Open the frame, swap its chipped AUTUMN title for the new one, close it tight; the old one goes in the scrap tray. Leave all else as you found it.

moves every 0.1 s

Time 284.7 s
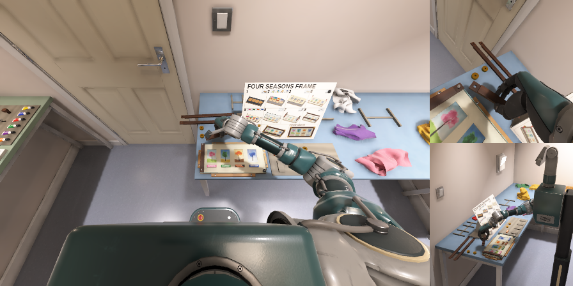C562 R505657353499600500472500596014t514529624i524558625m506559625r490543556l478541551e583607281 E500562

R498502547500523499500
R500505543500522500500e467504520
R500513533501517500500
R500524520501508499500
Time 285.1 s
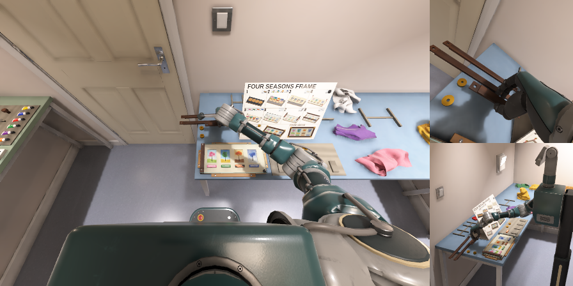C562 R505661369499600500499500600014t514529624i524558625m506559625r490543556l478541551e569610289 E500562

R501531508
R501529501
R500523499
R499515499
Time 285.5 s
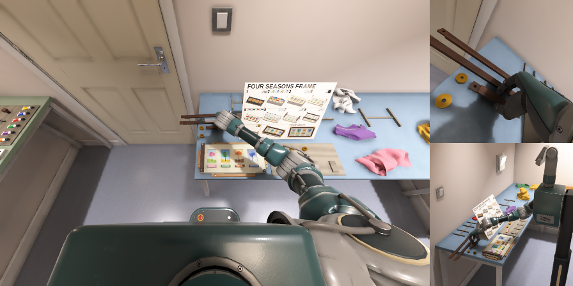C562 R505673371500600500499500600014t514529624i524558625m506559625r490543556l478541551e565613288 E500562

R499509499
R499504499
hold
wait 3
Rt502513497i499493498m500494498
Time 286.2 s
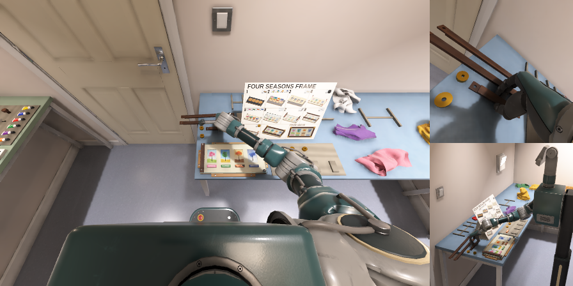C562 R505674371500600500499500600014t514529624i524558625m506559625r490543556l478541551e564613288 E500562

Rt500501500i500499500m500499500
Rt500499500i500501500m500501500
Rt500499500i500502500m500502500
Rt500499499i500502499m500502499
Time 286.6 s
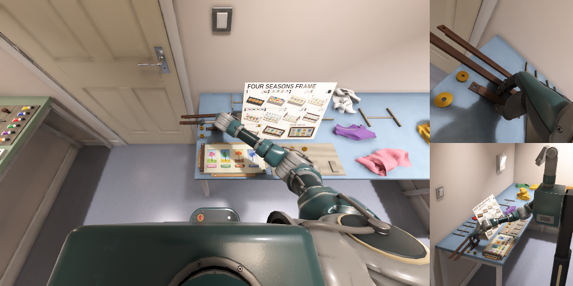C562 R505674371500600500499500600018t514527625i524560626m506560625r490543556l478541551e564613288 E500562

Rt500498500i500503500m500503500
Rt500494500i500509500m500508500r500499502l500499502
Rt501495500r500498506l500498505
Rt501499500m500506500r500499504l500499504
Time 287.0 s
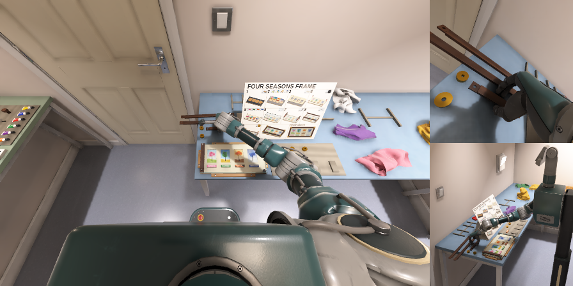C562 R505674371500600500499500600030t514522624i524568626m506567625r490542558l478540553e564613288 E500562

Rr500497504
Rr500498504l500500502
Ri499500500
R499499499
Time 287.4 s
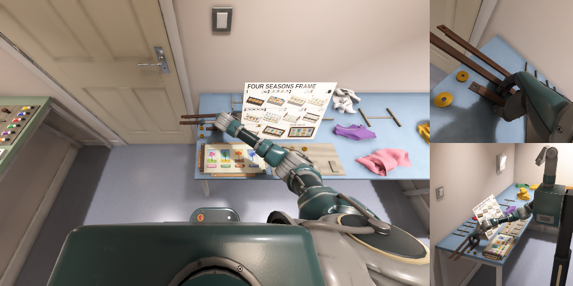C562 R505674371500600500499500600031t515524624i524570626m506570625r490539564l478540557e564613288 E500562

Rr500500502l500500502
R499497499
R500492499r500501501
R500489499r500501501l501500502
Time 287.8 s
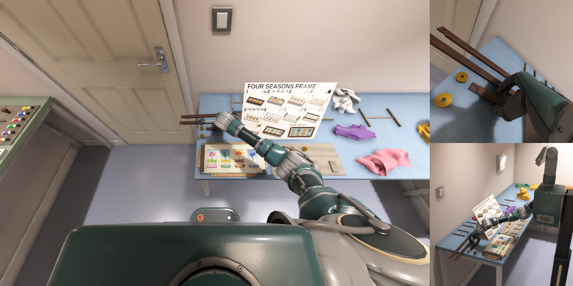C562 R506672371500600500499500600031t515524624i523570626m506570625r490540565l478540558e565613288 E500562

R499488499
R499490499
hold
hold
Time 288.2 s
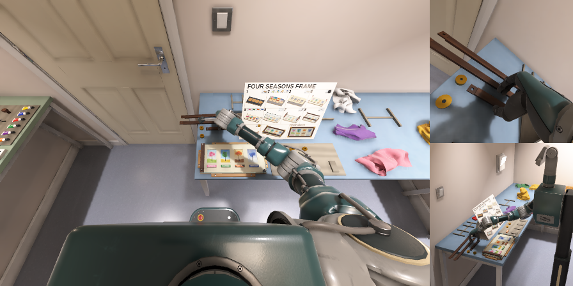C562 R505669371500600500499500600031t515524624i523570626m506570625r490540566l479540560e566612288 E500562

hold
R499491499e504495504
R499482498
R498476495500498500500
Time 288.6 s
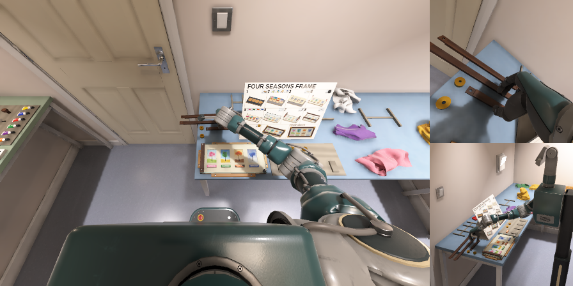C562 R505664370500600500499500600031t515524624i523570626m506570625r490540566l479540560e567611289 E500562

R495476490500494500500
R491483481500484500500
R486492472500474500500
R484498466500469500500
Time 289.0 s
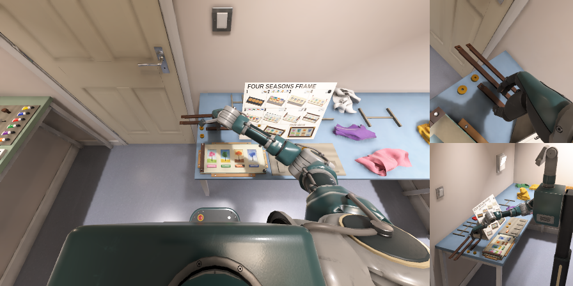C562 R501658362500600500471500596031t515524624i523570626m506570625r490540566l479540560e574609288 E500562

R482499463500467500500
R482500462500466500500
R482500462500465500500
R482500462499465500500e513483508
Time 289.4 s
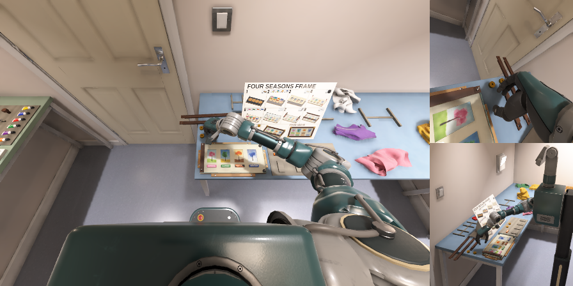C562 R493658346500600501428500569031t515524624i523570626m506570625r490540566l479540560e581604287 E500562

R481500462499466500500
R482500463500466500500
R482500463500466500500
R483500466500469500500
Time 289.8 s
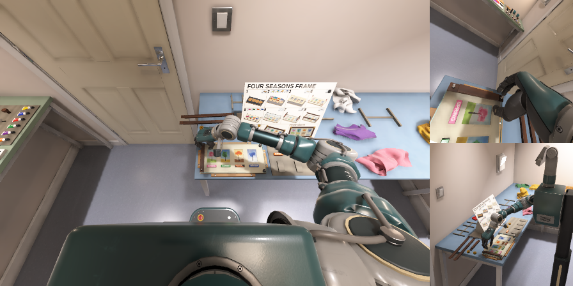C562 R487658332500600501405500531031t515524624i523570626m506570625r490540566l479540560e584598291 E500562

R485501470499473500500
R489502479499481500500
R494503489500490500500
R498503495500496500500
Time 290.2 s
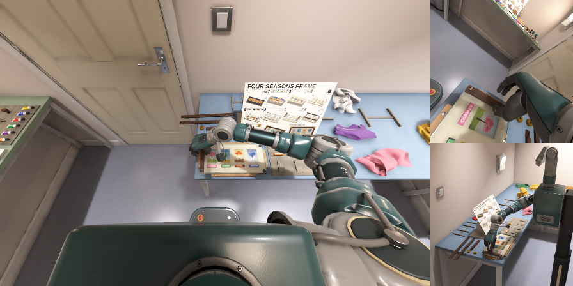C562 R483659322500600500400500502031t515524624i523570626m506570625r490540566l479540560e581597294 E500562

R499502498500498500500
hold
R498500499
hold
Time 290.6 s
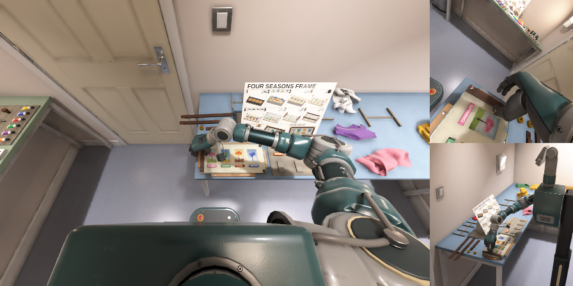C562 R482659322500600500400500501031t515524624i523570626m506570625r490540566l479540560e581597294 E500562

hold
hold
R499506498499499500500
R499512497499498499500
R499514497500498499500
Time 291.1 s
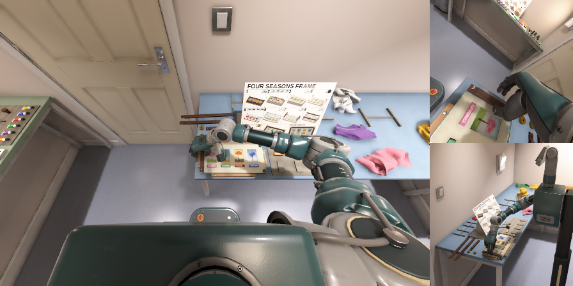C562 R482662322500600499400500499031t515524624i523570626m506570625r490540566l479540560e580598294 E500562

R499512498
R500510498
R500509499
R499506499
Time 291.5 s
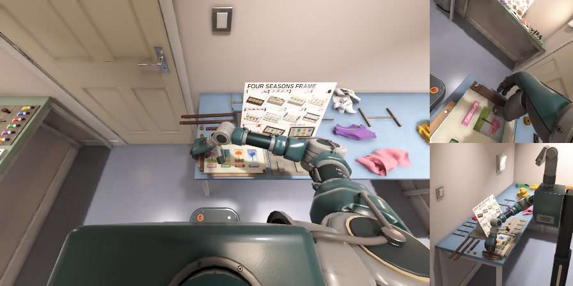C562 R482667322500600500400500498031t515524624i523570626m506570625r490540566l479540560e579600293 E500562

hold
hold
Rt500503500i500496500m500498500
Rt500505500i500494500m500495500
Ri500494500
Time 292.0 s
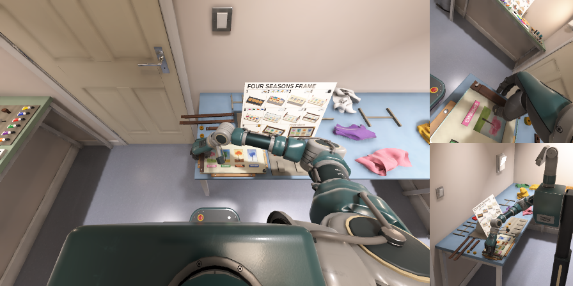C562 R482667322501600500400501498028t515524625i523566626m506568625r490540566l479540560e579600293 E500562

Rt500505500i500494500m500495500
Rt500505500i500494500m500495500
Rt500506500i500494500m500495500
Rt500506499i500499499m500495500
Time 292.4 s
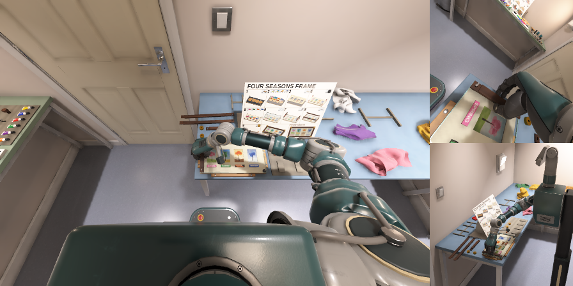C562 R482667322501600500400501498018t515528625i524561626m506562625r490540566l479540560e579600294 E500562

Rt500501499m500495500
Rt500507498i500495498m500499499
Rt501515496i499490498m500495497r500500498l500500498
Rt502524493i498487497m500492496r500500497
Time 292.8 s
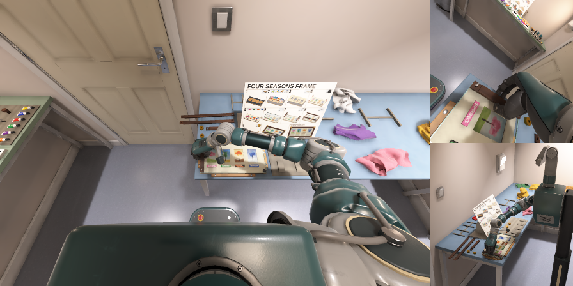C562 R482667322500600500400500498017t515528624i524560625m506560625r490540566l479540560e579600293 E500562

Rt502525492i497486496m499490496l501500497
Ri497486495r500500497
Rr500500497l501500498
Rl500500498
Rr500500497l500500498
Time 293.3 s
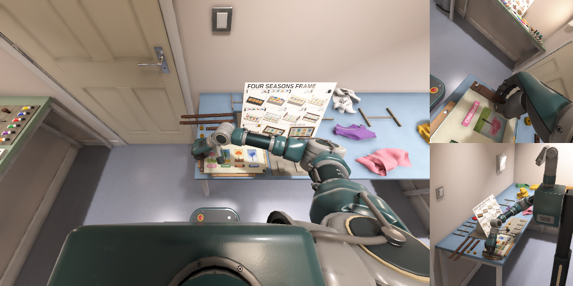C562 R482667322500600500400500498014t515530625i523559626m506559625r491540561l479540555e579600293 E500562

hold
Rm500491495r500500497l500500498
hold
Rr499501498l500501498
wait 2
R500498499r500501499l500501499
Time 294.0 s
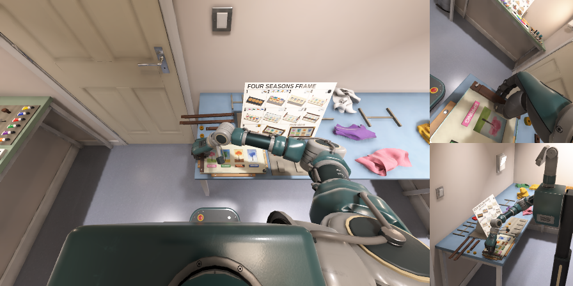C562 R482667322500600500400500498014t515530625i523559626m506559625r490541557l479541552e579600293 E500562

R500496499
R500491499
R500488499r500502499
R499487500
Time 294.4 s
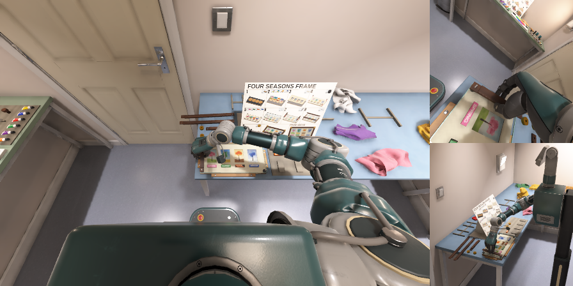C562 R483663321500600500400500498014t515530625i523559626m506559624r490542556l478542551e580599294 E500562

R499489500
R499493499
hold
R499499500
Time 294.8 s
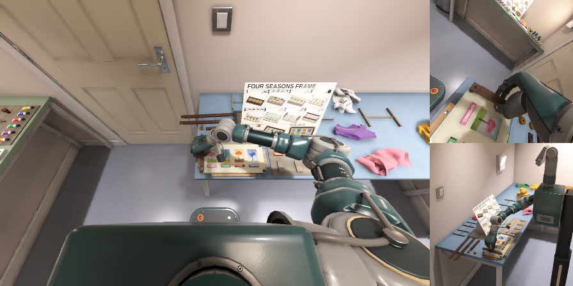C562 R482661322500600500400500498014t514530625i523559626m506559624r490543556l478542551e580598294 E500562

hold
hold
hold
R499493499
R501487501500502500500
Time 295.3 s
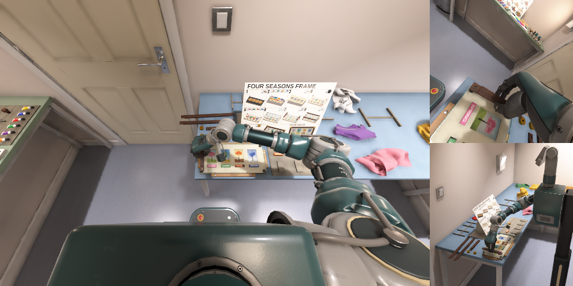C562 R482660322500600500400500498014t514530625i523559626m506560624r490543556l478542551e580598294 E500562

R504489507500510500500
R508495513500520500500
R513499520500529500500
R516499526500535500500
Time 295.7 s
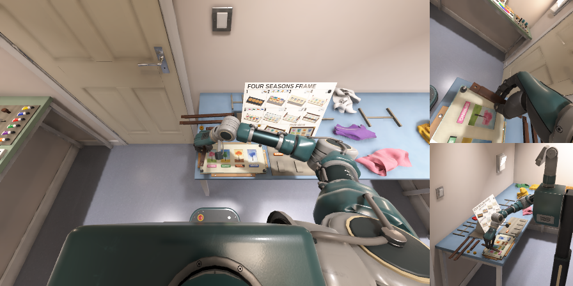C562 R486657328500600499403500526014t514530625i523559626m506560624r490543556l478542551e584598291 E500562

R518499529500538500500
R518499530501539500500t504524491m500491496
R517500530501539500500
R517500530501539500500e489515492
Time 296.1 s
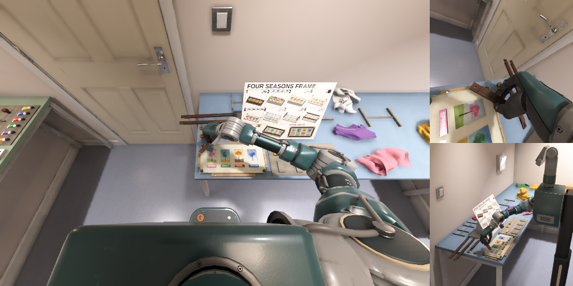C562 R494657341500600499433500574014t515530624i524559626m507560625r490543556l478542551e584604285 E500562

R518500530500540499500e485514496
R517500529500539499500e480515499
R515503525501536499500e478515500
R511508519501530499500e479513500
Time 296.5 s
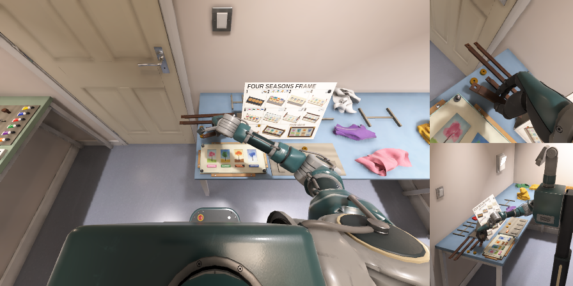C562 R502657353500600499484501599014t515530624i524559626m507560625r490543556l478542551e576610284 E500562

R508517513501519499500
R505527508500508499500
R502530503
R500527500
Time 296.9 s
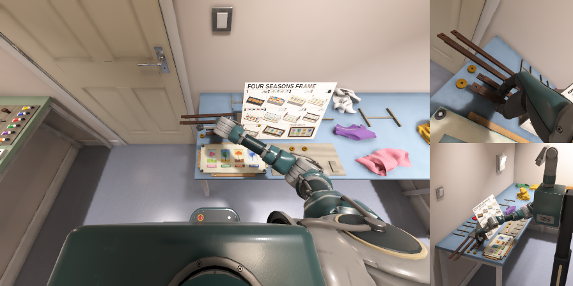C562 R505668358500600499501501600014t515530624i524559626m507560625r490543556l478542551e571614282 E500562

R499520499
R499512499
R499506499
hold
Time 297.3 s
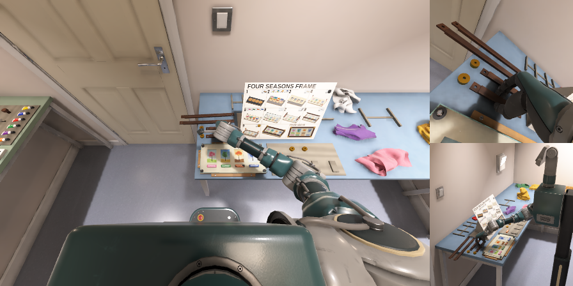C562 R505674358500600499501501600014t515530624i524559626m507560625r490543556l478542551e570616281 E500562

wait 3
Rt502512497i499493498m499495498
Rt499500500i500499500m500499500
Rt500499500i500501500m500501500
Rt500499500i500502500m500502500
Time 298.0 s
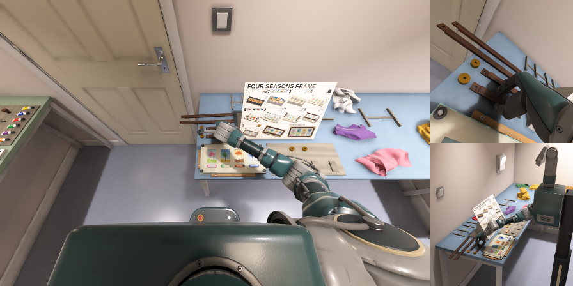C562 R505674357500600499501501600017t514528625i524560626m507561625r490543556l478542551e570616281 E500562

Rt500499500i500502500m500502500
Rt500498500i500503500m500503500
Rt500494500i500509500m500507500r500499504l500499501
Rt501495500i500508499m500507500l500498505
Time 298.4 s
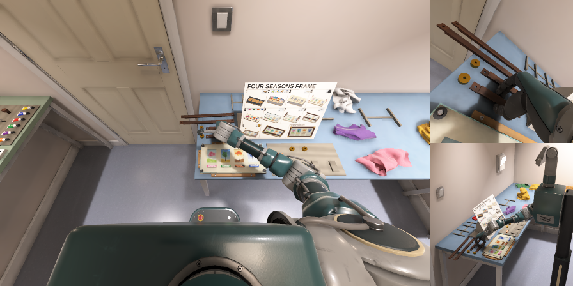C562 R505674357501600499501501600024t514525625i524565626m507565625r490543557l478541552e570616281 E500562

Rt501498500r500498507l500499504
Rr500500504l500499503
Rr500500503l500500502
Rr500500502
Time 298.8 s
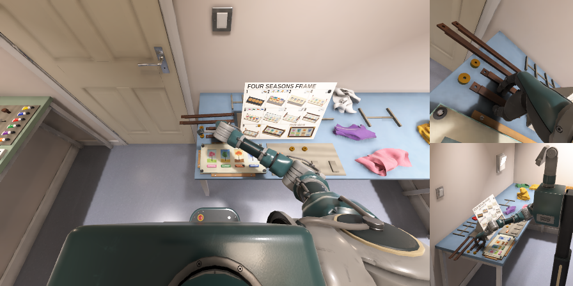C562 R505674357501600499501501600031t515523625i524570625m507570625r490542563l478540556e570616281 E500562

Rl501500502
Rr500500502
R499499499r500499501l500500502
Rr500499501l500500502
R499496499r500499501
R499492499
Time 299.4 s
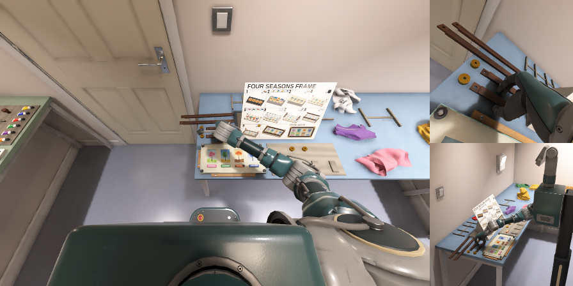C562 R505673357500600499501501600031t515523625i524570625m507570625r490540566l478540560e570616281 E500562

R499489500
R500489500
R500491499
R499495499e503496503
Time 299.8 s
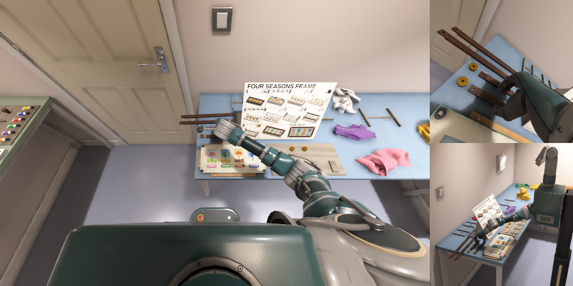C562 R505669357501600499501501600031t515523625i524570625m507570625r490540566l478540560e571615282 E500562

hold
hold
R499500499
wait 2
R499491499t500506500i500495500m500495500
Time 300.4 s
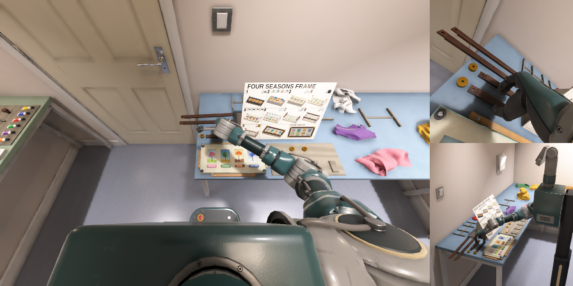C562 R505669358501600499501501600031t515523625i524570625m507570625r490540566l478540560e571614282 E500562

R499481498
R500472496t500506500i500495500m500495500
R502468494500498500500t500504499m500499500
R503475492499489499500t501510497i499495499m499495498r500500498l501500498
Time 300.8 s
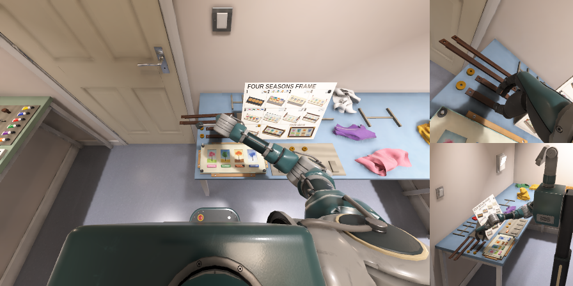C562 R505658356500600500500500600019t515530625i524565625m507564625r490540566l478540560e574612283 E500562

R503487489498478498500t500503499i500498499m500498499r499500500l501500500
R504494485497472498500t500509498i499495499m500495499r500500498l500500498
R505495482497469498500t499495502i500501501m500502502r500500501l500499501e529478501
R505495481497468498500m500502501e528476502
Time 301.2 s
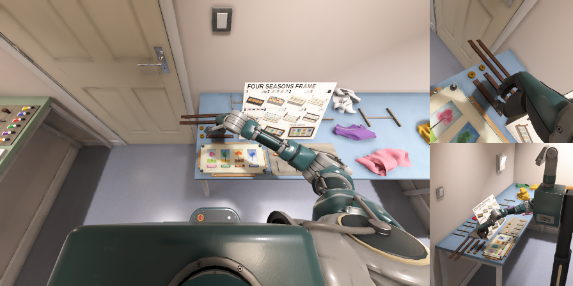C562 R507654351504600497462504593009t516537623i523561625m506561624r490540565l479539558e584605284 E500562

R505496481497468498500l500500501
R505496481497468498500t500497500
R506496481497469498500
R506496481497469498500
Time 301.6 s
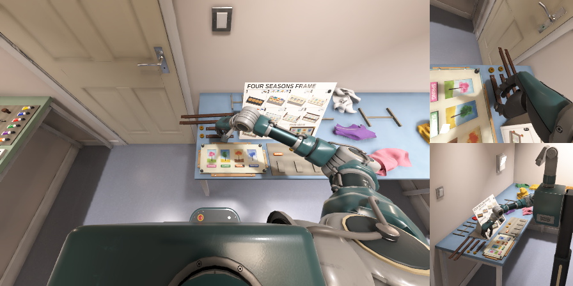C562 R510652343509599496424510565017t515530624i523563626m506563625r490540566l478539559e593596284 E500562

R506496481497468498500
R506496481497468497500
R506496481498469496500
R506496481500469496500
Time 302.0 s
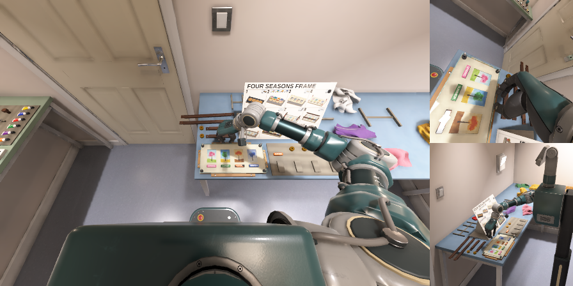C562 R513650335515599498404515523018t515530624i523563626m506563625r490540566l478539559e596589286 E500562

R506496481501468495500
R506496480501469495500
R505496480502469495500
R506496480502469494500
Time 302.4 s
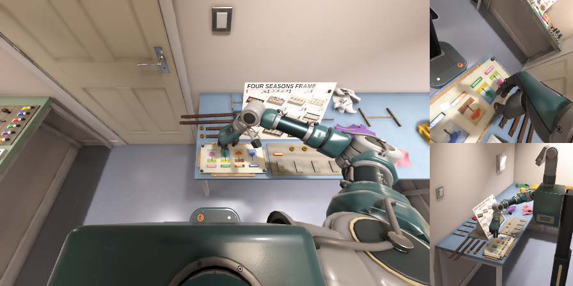C562 R517648327520598509405521477018t515530624i523563626m506563625r490540566l478539559e597586288 E500562

R506496481502469494500
R505496481502469494500
R505496481502469494500
R505497481501469494500
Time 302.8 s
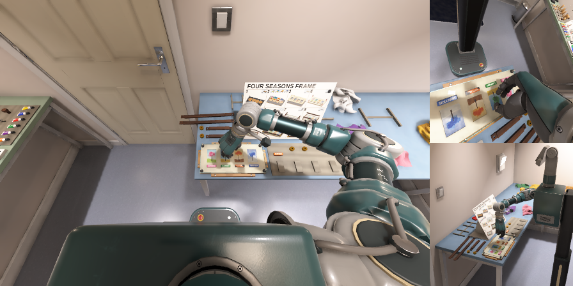C562 R519647319520595522428530437018t515530624i523563626m506563625r490540566l478539559e596584291 E500562

R505499481502470495500
R503506478508471494500e500497502
R503512475514473494500
R501517473516475494500
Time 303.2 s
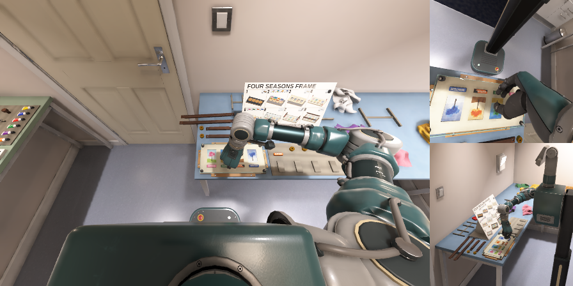C562 R521648312516591538460541418018t515530624i523563626m506563625r490540566l478539559e596583291 E500562

R500520472517476495500
R499520476517477496500
R500520481515481496500
R499521488509488497500
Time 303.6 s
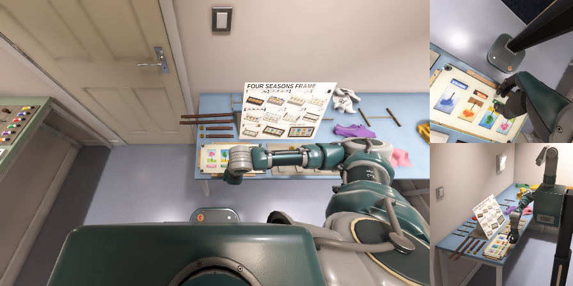C562 R522657302502576565496565424018t515530624i523563626m506563625r490540566l478539559e596589288 E500562

R499523494503495499500
R499522499
R499519501
R499513501
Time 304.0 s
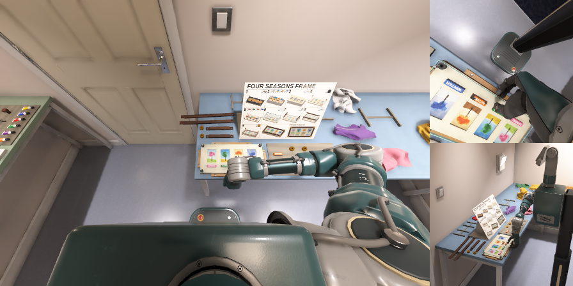C562 R521667301500574567500567426018t515530624i523563626m506563625r490540566l478539559e594592286 E500562

R499509500
R499505499
hold
hold
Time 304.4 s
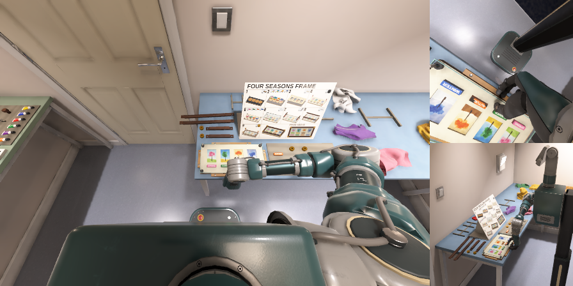C562 R521669301500574567500567426018t515530624i523563626m506563625r490540566l478539559e594593286 E500562

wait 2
R499501500
hold
R499501499
hold
Rm500501501
Ri501501500
Ri501502500
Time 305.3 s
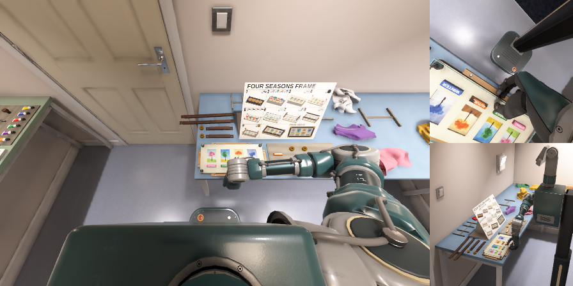C562 R521670302500574567500567426017t515530624i523562625m506562625r490540566l478539559e594593286 E500562

R500497501495500500500m500502501
R501495502491500500500
R501495503489500500500m500501500
R500496502490500500500i500499500
